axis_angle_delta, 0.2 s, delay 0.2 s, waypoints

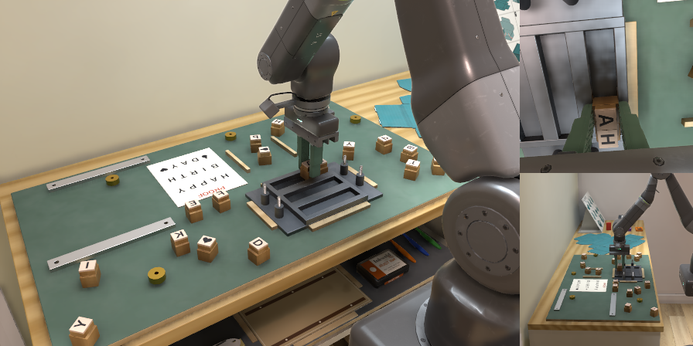R 507 -52 47, 0 0 -100, 100 1 0, 26. Base. Camera -143 423 528, 74 -42 -52, -51 -86 -3

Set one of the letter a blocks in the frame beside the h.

position: -0.1 -0.2 -0.4; rotation: -0.82 0.27 -0.51 0.5; gripper: 3.5
base: 0.0 0.0 0.0
